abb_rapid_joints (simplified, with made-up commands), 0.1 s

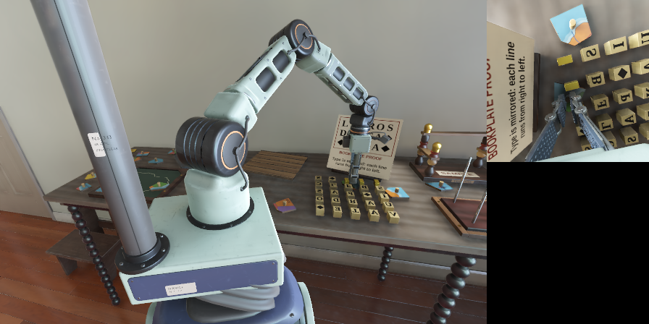R joints 41 57 -27 79 29 52 35, 350 -498 31, 0 0 -100, -94 35 0, 11. Torso joints 338. Base. Camera -397 -31 488, 91 -6 -42, -9 -99 -7
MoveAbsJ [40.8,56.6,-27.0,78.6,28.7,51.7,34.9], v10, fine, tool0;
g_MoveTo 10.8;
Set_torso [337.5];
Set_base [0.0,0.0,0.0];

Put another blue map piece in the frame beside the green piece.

MoveAbsJ [40.8,56.9,-27.0,77.9,28.8,52.0,35.2], v30, fine, tool0;
g_MoveTo 6.9;
